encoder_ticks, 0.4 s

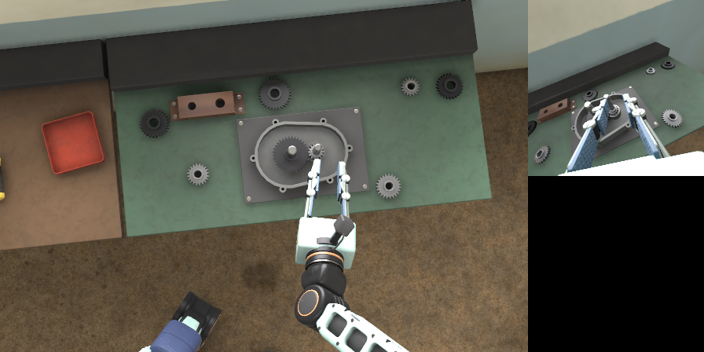R joints 43 65 34 134 -26 -47 139, 523 78 128, 73 41 -55, 49 -87 0, 32. Torso joints 406. Camera 370 102 1427, 6 5 -100, 58 -82 -1
2537,2787,2431,3574,1749,1513,3628,32,406

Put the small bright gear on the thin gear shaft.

2478,2805,2446,3424,1863,1557,3663,32,407
